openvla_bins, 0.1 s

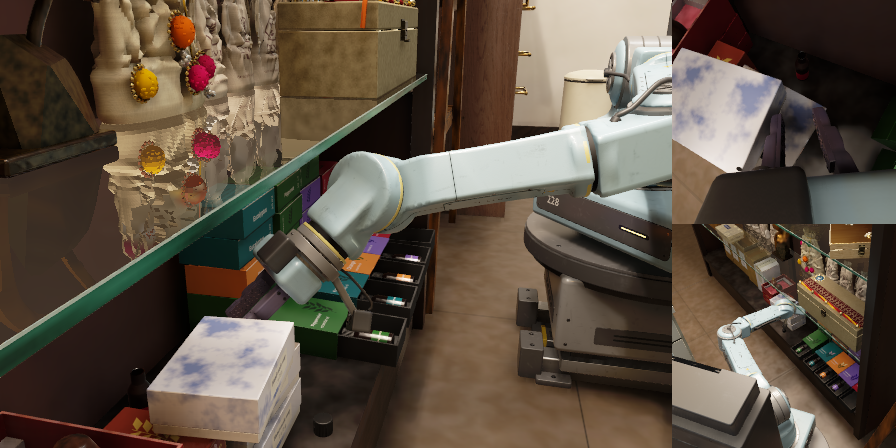R -94 105 641, -70 71 -9, -39 -28 88, 29. Base. Camera 417, 0 -95 -31

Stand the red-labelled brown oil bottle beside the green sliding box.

125 127 130 129 126 127 103 128 128 128
